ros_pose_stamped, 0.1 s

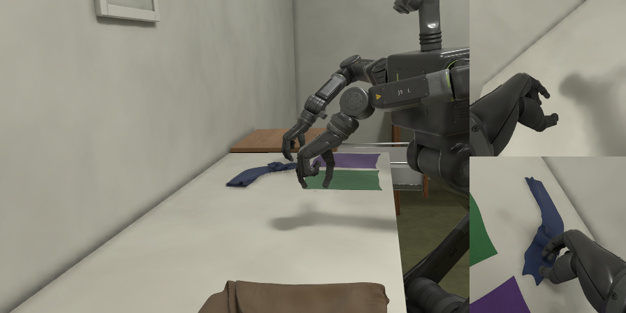R 346 -390 818, 0 0 -100, 100 5 0, 18, tips 15 31 125, 24 64 126, 6 63 126, -10 40 66, -21 40 59. L 534 265 903, 0 1 -100, -93 38 0, 22, tips 16 -21 124, 15 -73 125, 6 -43 74, -10 -40 66, -21 -39 59. Base. Camera 962 1309 1227, -21 -95 -21, -97 23 -7
right_pose: {position: {x: 0.3457, y: -0.3900, z: 0.8182}, orientation: {x: -0.689, y: -0.725, z: 0.002, w: 0.001}}
right_gripper: {position: 0.0178}
right_thumb: {thumb_x: 0.0152, thumb_y: 0.0306, thumb_z: 0.1245}
right_index: {index_x: 0.0236, index_y: 0.0637, index_z: 0.1256}
right_middle: {middle_x: 0.0061, middle_y: 0.0632, middle_z: 0.1255}
right_ring: {ring_x: -0.0099, ring_y: 0.0398, ring_z: 0.0659}
right_little: {little_x: -0.0210, little_y: 0.0396, little_z: 0.0592}
left_pose: {position: {x: 0.5335, y: 0.2654, z: 0.9034}, orientation: {x: -0.557, y: 0.830, z: 0.001, w: 0.004}}
left_gripper: {position: 0.0217}
left_thumb: {thumb_x: 0.0156, thumb_y: -0.0213, thumb_z: 0.1242}
left_index: {index_x: 0.0153, index_y: -0.0728, index_z: 0.1251}
left_middle: {middle_x: 0.0064, middle_y: -0.0432, middle_z: 0.0739}
left_ring: {ring_x: -0.0099, ring_y: -0.0401, ring_z: 0.0661}
left_little: {little_x: -0.0213, little_y: -0.0390, little_z: 0.0594}
base: {forward: 0.0000, left: 0.0000, turn_left: 0.000}

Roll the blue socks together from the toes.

right_pose: {position: {x: 0.3420, y: -0.3897, z: 0.8116}, orientation: {x: -0.689, y: -0.725, z: 0.002, w: 0.002}}
right_gripper: {position: 0.0182}
right_thumb: {thumb_x: 0.0152, thumb_y: 0.0297, thumb_z: 0.1238}
right_index: {index_x: 0.0236, index_y: 0.0633, index_z: 0.1260}
right_middle: {middle_x: 0.0061, middle_y: 0.0635, middle_z: 0.1259}
right_ring: {ring_x: -0.0099, ring_y: 0.0398, ring_z: 0.0658}
right_little: {little_x: -0.0207, little_y: 0.0396, little_z: 0.0594}
left_pose: {position: {x: 0.5337, y: 0.2654, z: 0.9033}, orientation: {x: -0.557, y: 0.830, z: 0.001, w: 0.003}}
left_thumb: {thumb_x: 0.0154, thumb_y: -0.0214, thumb_z: 0.1242}
left_index: {index_x: 0.0153, index_y: -0.0724, index_z: 0.1250}
left_middle: {middle_x: 0.0064, middle_y: -0.0432, middle_z: 0.0741}
left_ring: {ring_x: -0.0100, ring_y: -0.0407, ring_z: 0.0658}
left_little: {little_x: -0.0206, little_y: -0.0391, little_z: 0.0593}
base: {forward: 0.0000, left: 0.0001, turn_left: 0.000}
